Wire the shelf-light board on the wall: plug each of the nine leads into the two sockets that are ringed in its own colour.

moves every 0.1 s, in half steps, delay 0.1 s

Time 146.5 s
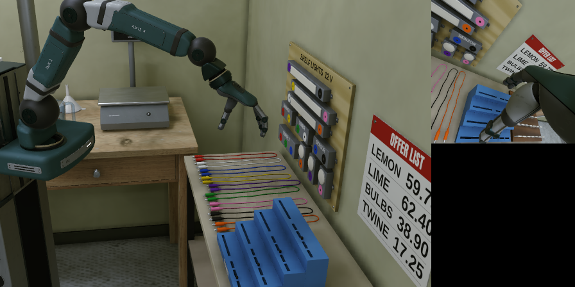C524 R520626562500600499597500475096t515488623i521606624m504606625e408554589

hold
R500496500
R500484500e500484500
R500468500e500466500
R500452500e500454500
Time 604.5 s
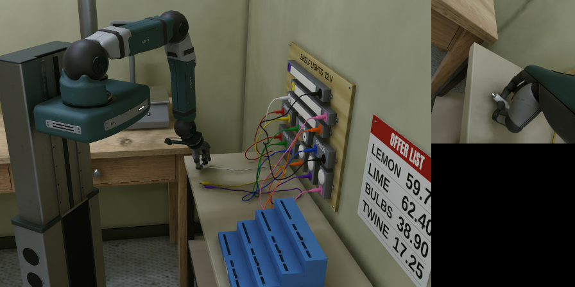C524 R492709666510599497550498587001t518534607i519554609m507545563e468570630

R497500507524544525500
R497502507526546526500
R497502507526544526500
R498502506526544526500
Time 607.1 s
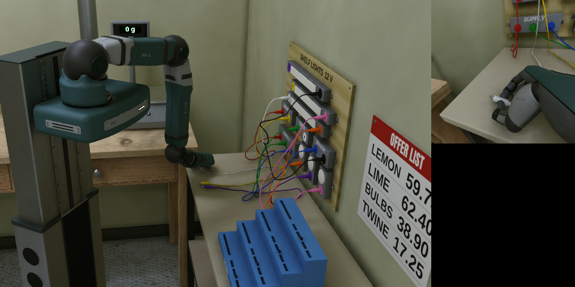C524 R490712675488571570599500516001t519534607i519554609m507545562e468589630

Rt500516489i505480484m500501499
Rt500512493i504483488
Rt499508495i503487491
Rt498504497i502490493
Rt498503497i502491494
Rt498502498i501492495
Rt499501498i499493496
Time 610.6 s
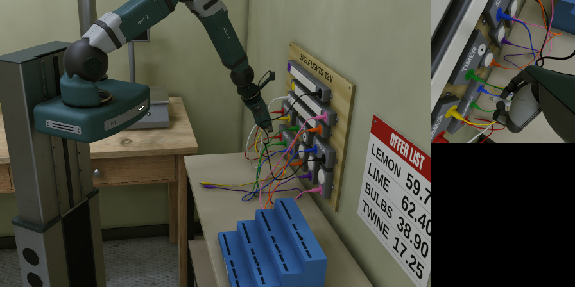C524 R554655648535555576519576437001t517534607i519554610m507545562e479537599

R567518456501512498500
R554522453501512498500
R541524452500510500500
R529522454500508500500
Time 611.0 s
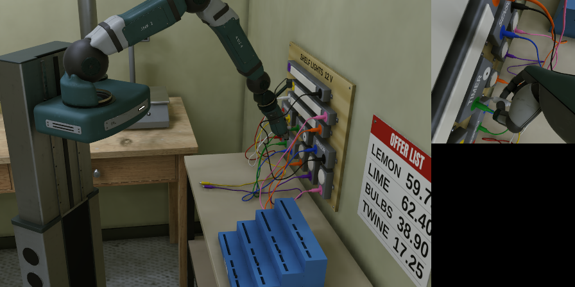C524 R566660639542554573514576436001t517534607i519554610m507545562e485543596

R519520463500508500500
R514516471
R507510483
R503502493500502500500
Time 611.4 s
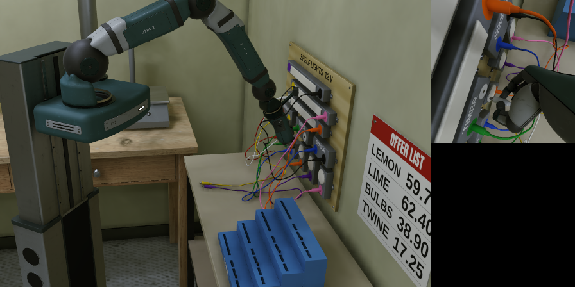C524 R569663633544555571511575435001t517534607i519554610m507545562e488546593

hold
hold
hold
R509500499500506504500
R515500500503512508500
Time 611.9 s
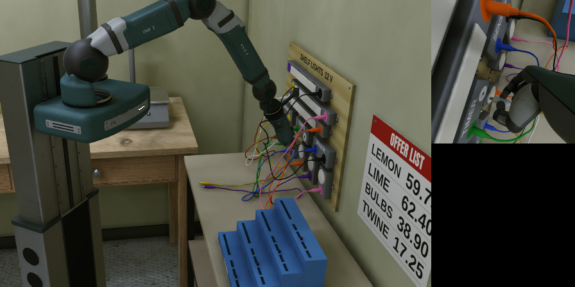C524 R569663633545554571510576435001t517534607i519554610m507545562e488546593

R517502500
R513500501501504503500
R511500500
R510500502
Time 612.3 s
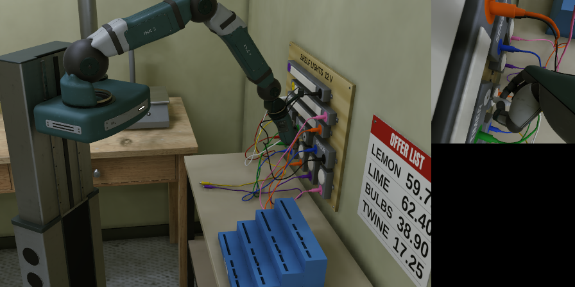C524 R573663633547555569504577436001t517534607i519554610m507545562e489548593

R508500501
R510498502
hold
hold
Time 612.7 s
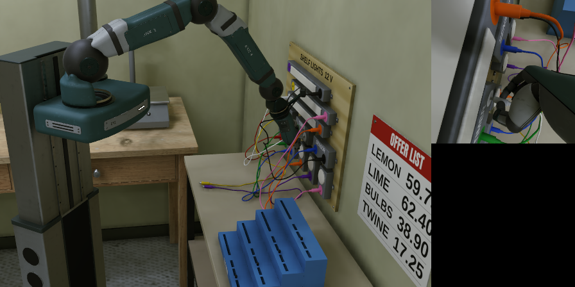C524 R574663633547555569504577436001t517534607i519554610m507545562e489549593

hold
hold
R506500502
R507500503
R512498503
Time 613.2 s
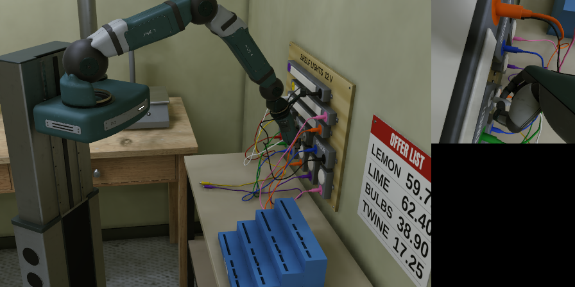C524 R574663633547555569504577436001t517534607i519554610m507545562e489549593

R514498503
R516498504
R515498506
R519498506t503520487i506476478
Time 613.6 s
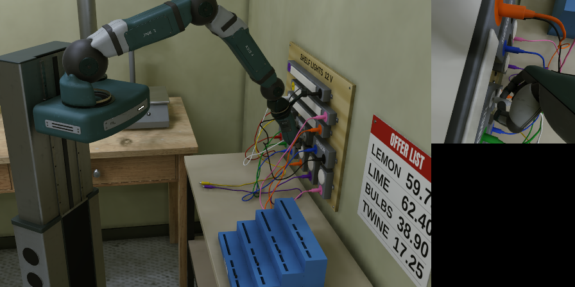C524 R575663633546556569504576436001t516534607i519554610m507545562e490550593

R521498506
R519498506
R517498505t505521485i506477481
hold
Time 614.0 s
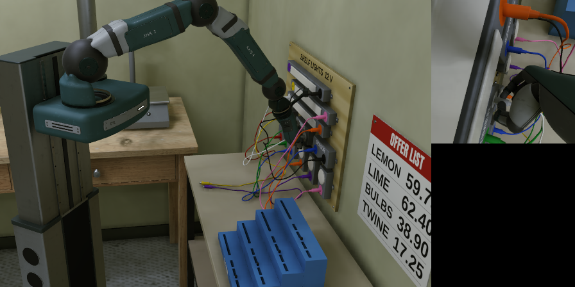C524 R576663633546556569504576436001t516534607i519554610m507545562e490551593

hold
R506498502500500500500t502512494i503487492
R494498500t499500500i500499500
R492500499t500498500i500502500
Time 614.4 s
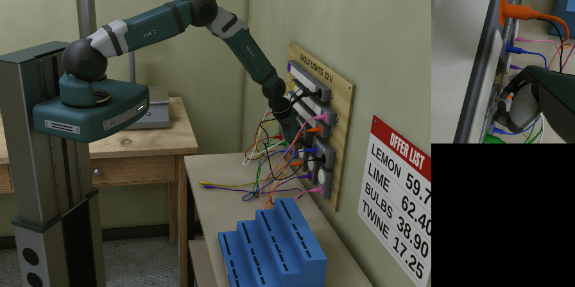C524 R576663633547556569504576436001t516534607i518554610m507545562e490550593

Rt500495500i500504500
Rt500490498i499513498m500499503
Rt500489500i498513498m500499506
Rt501496499i499508498
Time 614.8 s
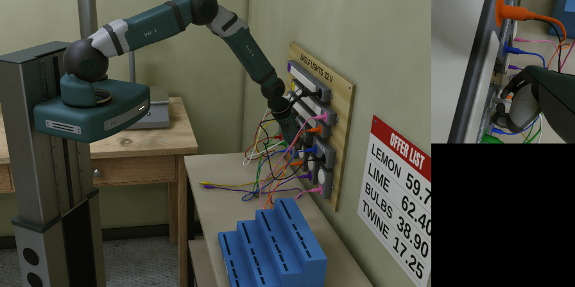C524 R575663633546556569504576436012t516527607i518562609m507545564e490549593

Rt501502500m500500506
R497496497t501503500i500501500m500500506
R492486488t501501500m500499505
R488474482500502500500
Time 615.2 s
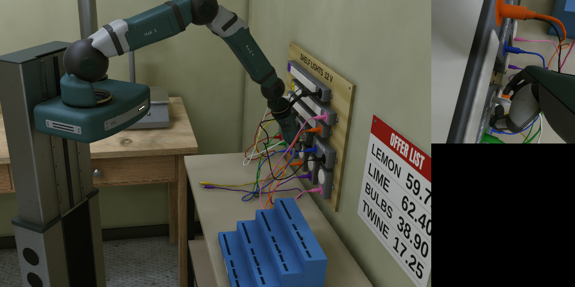C524 R575663633546556569504576436015t517526607i517568608m507544572e489548593

R484456487
R481442499499498502500
R475444529499494502500m500500501
R468456558500488500500
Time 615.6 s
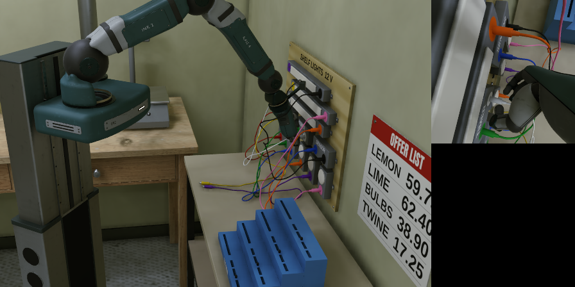C524 R571653631546556569504576435015t517525607i517568608m507543574e485539592

R457472580498480499500
R448484587497472497500
R435498571490460492500
R426506546484446485500
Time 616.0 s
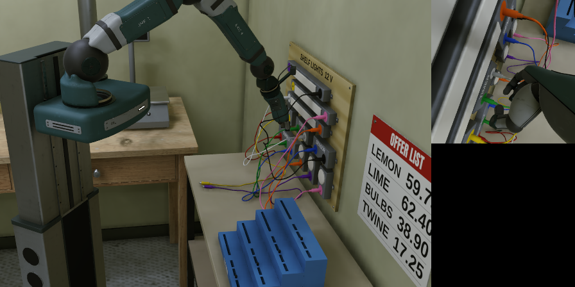C524 R561648647536557574515575436015t517525607i517568608m507543574e479535598

R422510522481440482500
R425512511480440481500
R428518503478440480500
R429520499478440480500
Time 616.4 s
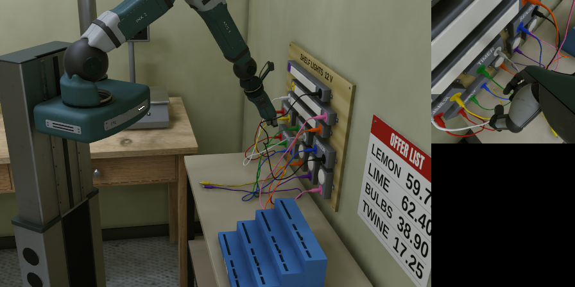C524 R545651651512564576551562440016t517525607i517568608m507543574e475531599

R431526496479440478500
R433532495477440478500
R437540492477440478500
R438548488477442478500
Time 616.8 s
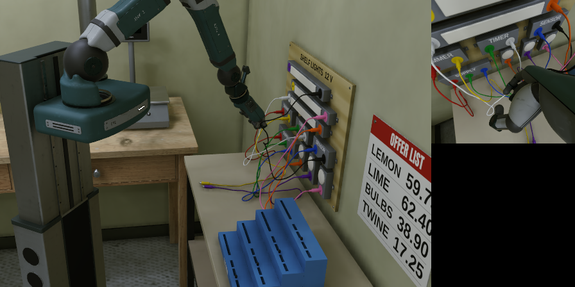C524 R530657649492576565581543460016t517525607i517568608m507543574e473530601

R441552485477442478500
R440554482475442477500
R442554483475442477500
R442554483475442477500
